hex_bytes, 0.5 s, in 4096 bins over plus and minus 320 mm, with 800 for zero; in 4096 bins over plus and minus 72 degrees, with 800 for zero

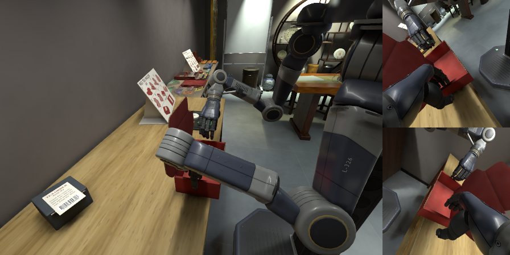R 80 402 660, -3 100 -3, -35 -4 -94, 64, tips 15 7 124, 21 86 126, 4 87 126, -12 87 121, -28 89 109. L 2 424 401, 0 100 0, -26 0 -97, 30, tips 15 -24 124, 21 -69 126, 4 -70 126, -13 -70 122, -27 -72 109. Base. Camera 1317, -2 49 87, 100 4 0

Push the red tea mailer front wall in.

8D586881B701796A8254E80080080080080080080080080080080080080080080083F7DD7A483C7E773E5627FF86B80280079580080079A80180078F801801795800800800800
